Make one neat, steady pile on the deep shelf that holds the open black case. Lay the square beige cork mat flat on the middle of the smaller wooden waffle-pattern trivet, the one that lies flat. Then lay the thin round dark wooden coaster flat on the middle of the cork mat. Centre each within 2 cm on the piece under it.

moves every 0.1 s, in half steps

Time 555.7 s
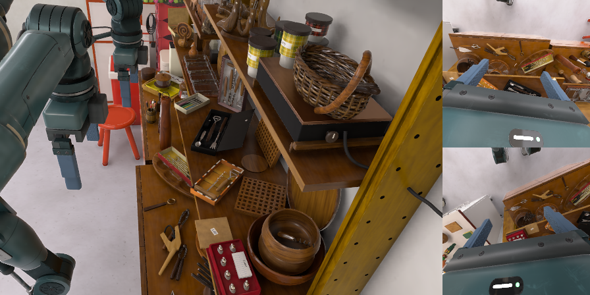C539 R453600360501600501495499600110e449556285 L454618445500600501495499600110e398539488

hold
hold
L502498505
L502496514499498497500
L503494521498498495500
L501494530496496494500e471512517
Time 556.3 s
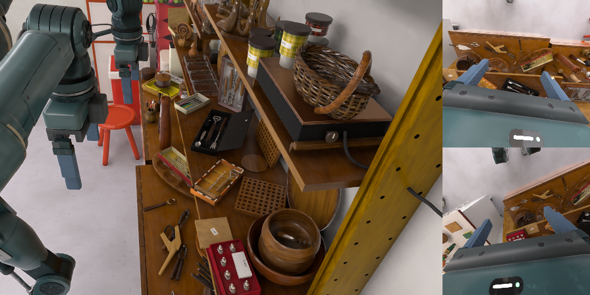C539 R453600360501600501495499600110e449556285 L455617448502600500494501600110e395540490

L502492537496496494500e466514519
L502492541495496493500e460522522
L501496543493496492500e456532525
L500498545491498491500e454538526
L498502544489498490500e456546525
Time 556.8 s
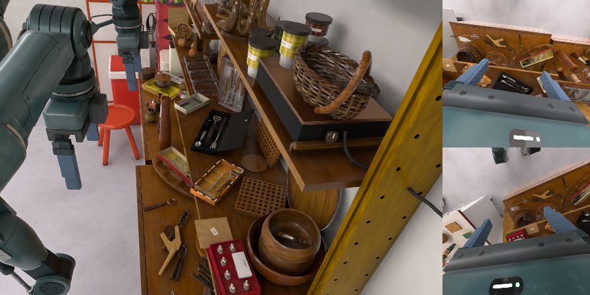C539 R453600360501600501495499600110e449556285 L455615459509599494491507599110e384547496

L498508539489500490500e457556528
L500514531487504489500e462566526
L503520521485506490500e471576523
L508526511485510490500e481582520
L513530495485516490500e495586515
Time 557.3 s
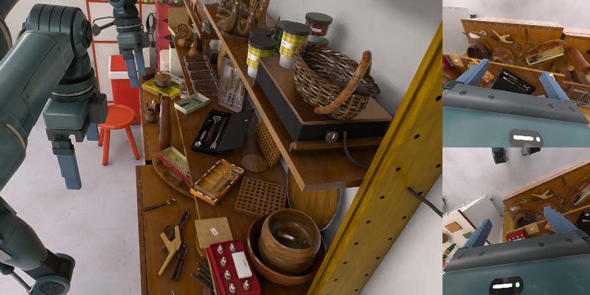C539 R453600360501600501495499600110e449556285 L456621466518596478498522597110e375566503

L519530480483520489500e508588511
L524530465484524488500e517588506
L531528451487528487500e534582499
L536524437488534488500e548576493
L539516426492538485500e561570486
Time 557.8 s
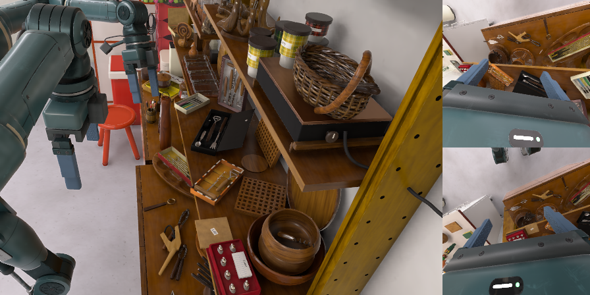C539 R453600360501600501495499600110e449556285 L463628454520590460527534590110e382589504

L539512417495540484500e568560480
L538504410496542485500e574546477
L537496407499544484500e581532471
L533490407503544481500e581520467
L527488409507542481500e578512465
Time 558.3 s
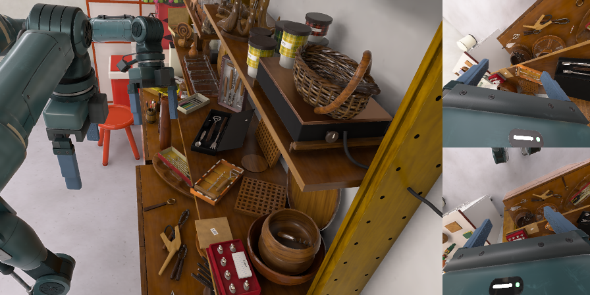C539 R454600360501600501495500600110e449556285 L473629432516587453561529573110e403600496

L523484413509540482500e576500464
L519482420511538483500e571490464
L515482429512536484500e564484465
L511484438512532486500e554484467
L509486446511528487500e546480469
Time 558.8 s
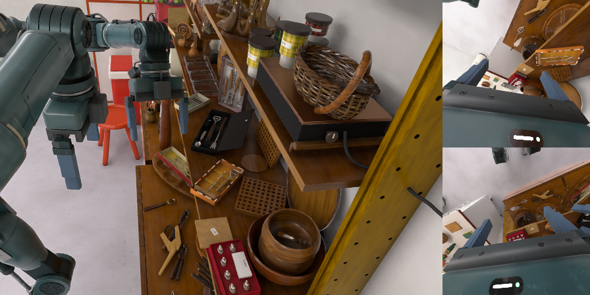C539 R453600360501600501495499600110e449556286 L478624409513589457588510547110e421598486

L506488456511524487500e538480474
L506490465510520489500e531482478
L504492475508514493500e521488484
L502494483504510496500e514490489
L500496491502504496500
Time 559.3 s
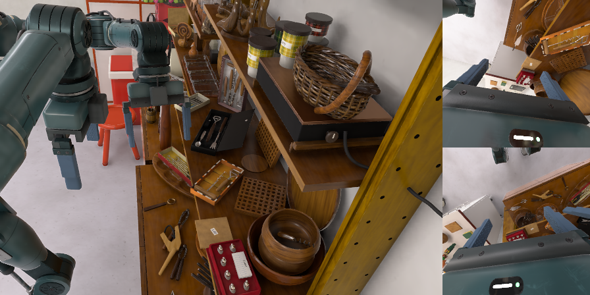C539 R453600360501600501495499600110e449556285 L479622402513591462594500534110e429594481

hold
L500500500500500500500
hold
hold
R500502500 L500502500
R500512500e500510500 L500510500e500510500
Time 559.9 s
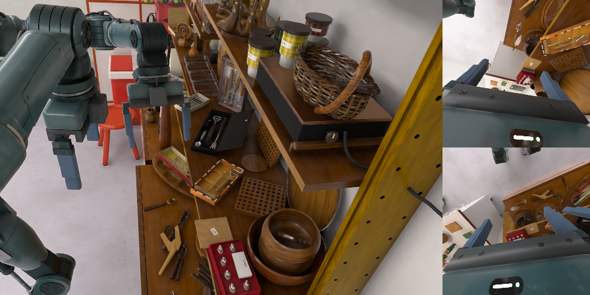C539 R453600360501600501495499600110e449556285 L479622402514591462594500534110e430594481

R500526500e500526500 L500526500e500526500
R500540500e500540500 L500542500e500540500
R500550500e501548498 L500552500e499548502
R500556500e501550498 L500554500e497550501
R500548500e500546500 L500548500e500546500
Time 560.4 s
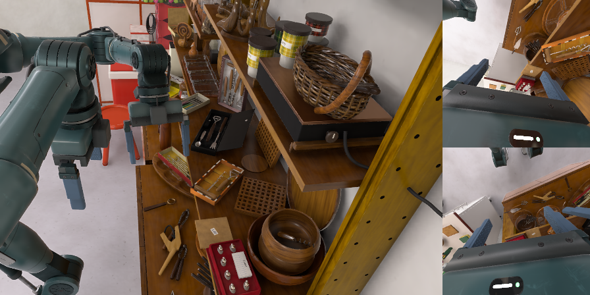C539 R453613360501600501495499600110e449566285 L479635402514591462594500534110e429604481

R500544500e500546500 L500544500e500544500
R500544500e500546500 L500544500e500544500
R500546500e500544500 L500544500e500546500
R500540500e500540500 L500540500e500542500
R500528500e497534501 L500528500e503536499
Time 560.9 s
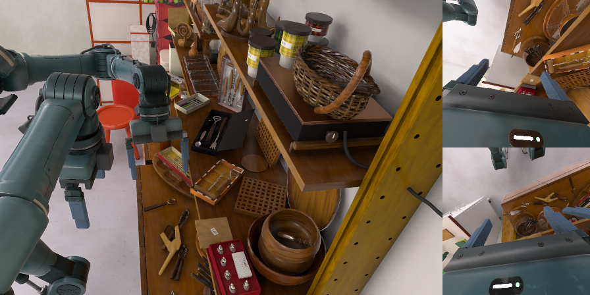C539 R453624360501600501495500600110e449578285 L479646402514591462594500534110e429616481

R500512500e498520499 L500512500
hold
hold
hold
hold
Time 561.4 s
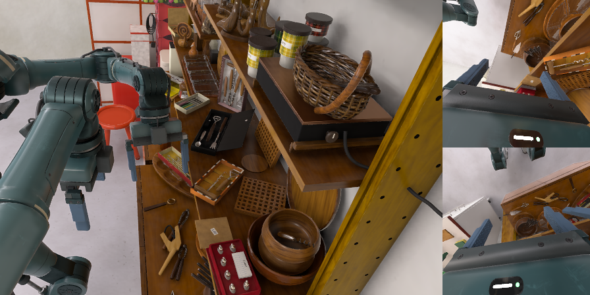C539 R453625360501600501495499600110e449581285 L479646402514591462594500534110e430618481

L507502495500502500489
L518504487
L533508474500504500500
L547510463500506500500
L559512453503508499500
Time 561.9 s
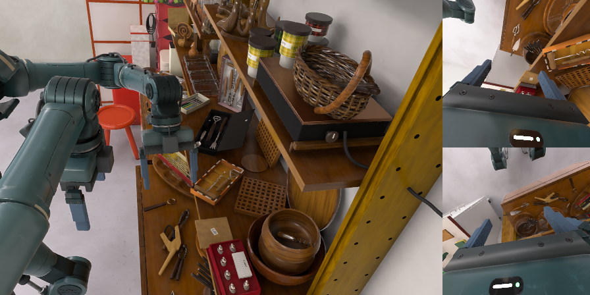C539 R453625360501600501495500600110e449581285 L487648396512591461595500530099e435619474

L565512445503508499500
L569514443500508500500
L570518445500508500500
L569522447501506498500
L562524451501504498500
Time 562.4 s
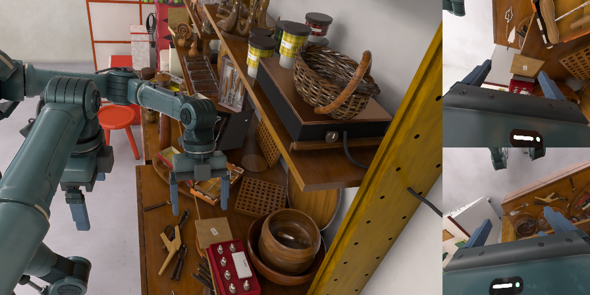C539 R453625360501600501495500600110e449581285 L505653381509592462597500523099e447619454

L552526459
L543526468
L529518478
L517512488
L507506495
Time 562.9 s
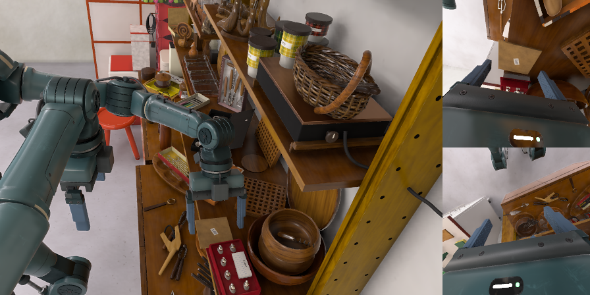C539 R453625360501600501495500600110e449581285 L513658375509592462597500522099e450618441

L503502499
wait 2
L500502500
L497506501
L496508503
L496510503
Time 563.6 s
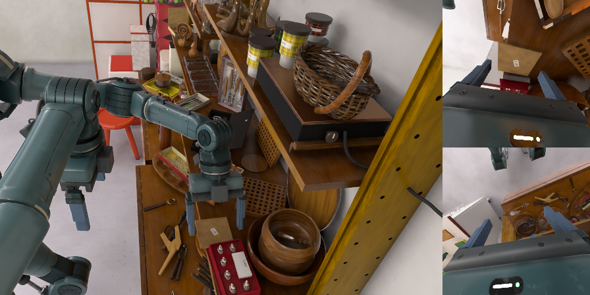C539 R453625360501600501495499600110e449581285 L513660375509592462597500523099e450619442

L497512501
L500512500
L500510500
L500510500
L500510500
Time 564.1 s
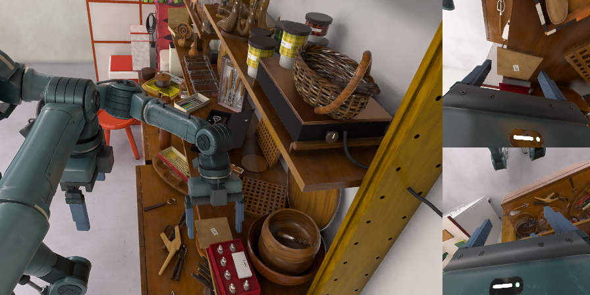C539 R453625360501600501495499600110e449581285 L513662375509592462597500523099e450621442

L500508500
L500500500
hold
hold
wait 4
L500498500
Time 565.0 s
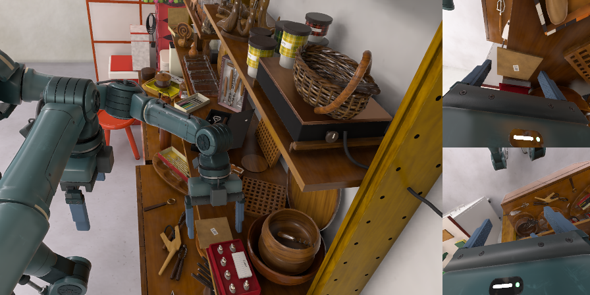C539 R453625360501600501495499600110e449581285 L513662375509592462597500523099e450621442

hold
hold
hold
L500500500500500500473
hold
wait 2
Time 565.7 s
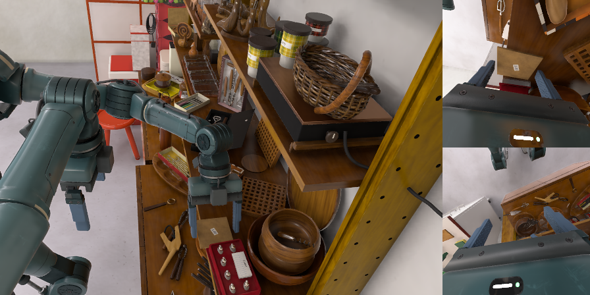C539 R453625360501600501495499600110e449581285 L513662375509592462597500523081e450621442

hold
hold
L500500500500500500497
hold
hold
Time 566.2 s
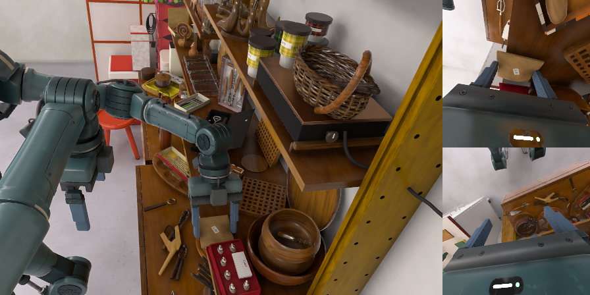C539 R453625360501600501495499600110e449581285 L513662375509592462597500523073e450621442

hold
L500494500
L500484504
L506472514500494500500
L517462529500484500500
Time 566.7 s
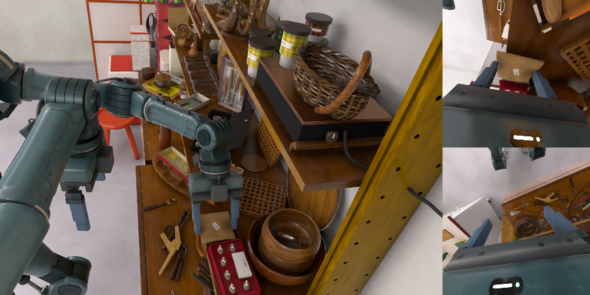C539 R453625360501600501495499600110e449581285 L513659376510592462597500524073e450619443

L531464537500468500500
L541480543500454500500
L547494545500446500500
L550498547500444500500
L553500546500444500500
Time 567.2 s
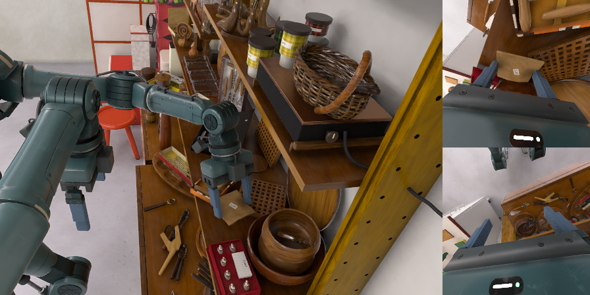C539 R453625360501600501495499600110e449581285 L524654388524592470579500561073e450616446

L554500545498444499500
L553500542498446499500
L552498539500448500500
L547500535500454500500
L541504529500460500500
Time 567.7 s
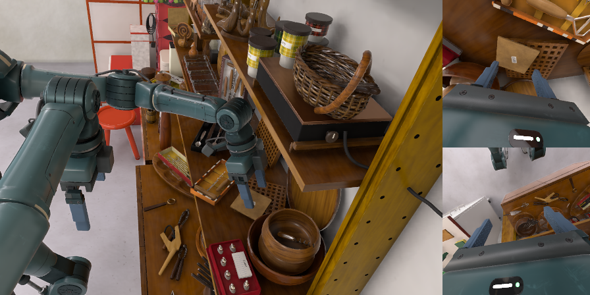C539 R453625360501600501495499600110e449581285 L538654399535592484541500591071e451613440

L529508523500472500500
hold
hold
L500500500500500500523
L498502499500502500500
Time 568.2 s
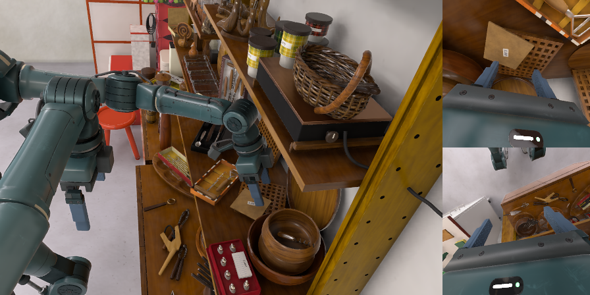C539 R453625360501600501495499600110e449581285 L541655402537592489529500596075e452612436

L494502495500508500500
L490502493500510500500
L490504493500510500500
L490504493500510500500
L490502493500510500500
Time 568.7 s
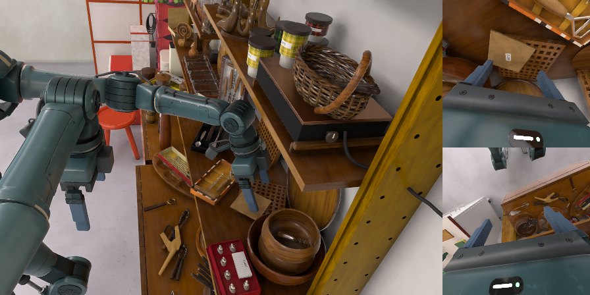C539 R453625360501600501495499600110e449581285 L539656400536592486537500593094e452613439

L491502491500510500500
L492502494502510501500
L492502494502510501500
L492502494500508500500
L490504493500508500500
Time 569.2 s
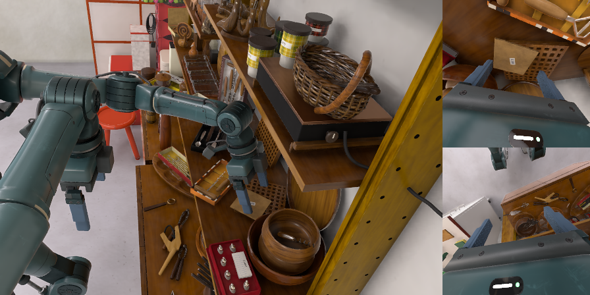C539 R453625360501600501495499600110e449581285 L537656398535592483545500589094e451614440

L490504493500510500500
L493506492499508502500
L496508496499506502500
L497510496
L500510500
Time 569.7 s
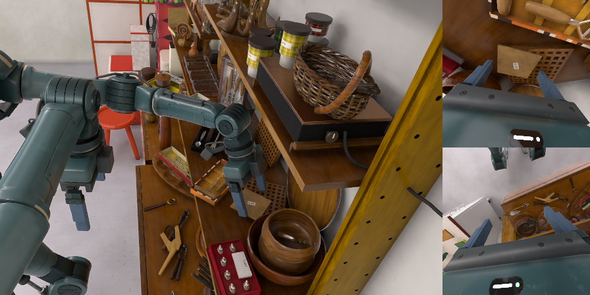C539 R453625360501600501495499600110e449581285 L535658397533593481550500587094e451616441

L500508500
L500508500
L500508500
L502510501
L500500500
